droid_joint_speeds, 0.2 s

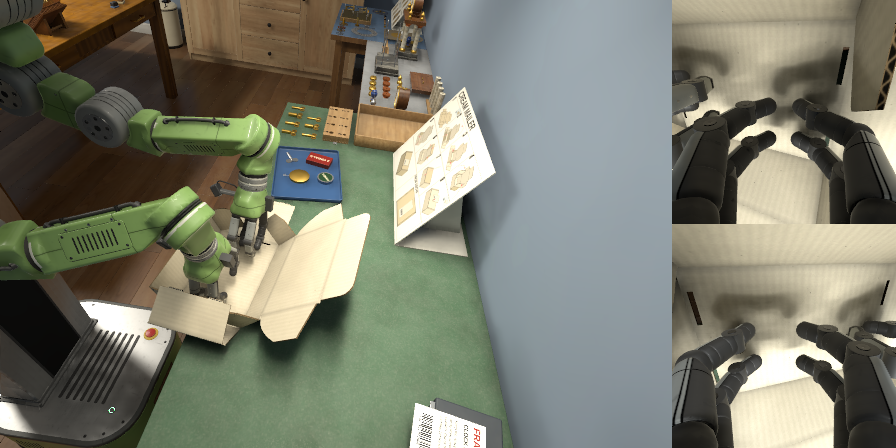R joints -16 -12 67 51 58 -122 -21, 502 -10 857, 4 28 -96, 13 95 28, 38, tips 18 -35 149, 18 20 147, -18 19 147, -18 -32 150. L joints -4 -5 70 35 62 -125 -46, 531 90 854, -4 -31 -95, 12 94 -31, 14, tips 18 15 147, 18 -15 146, -18 -15 147, -18 15 146. Torso joints 697. Base. Camera 716 -446 1495, 1 71 -70, 99 10 12

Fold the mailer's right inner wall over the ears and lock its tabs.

[0.04, -0.06, 0.28, -0.03, 0.12, -0.43, 0.26, 0.71, -0.001, 0.050, -0.010, 0.000, 0.012, 0.000, 0.000, 0.013, 0.000, 0.000, 0.040, -0.011, -0.05, -0.17, -0.18, 0.33, 0.10, 0.07, 0.02, 0.89, 0.000, 0.000, 0.000, 0.000, 0.000, 0.000, 0.000, 0.000, 0.000, 0.000, 0.000, 0.000, 0.024, 0.000, 0.000, 0.00]
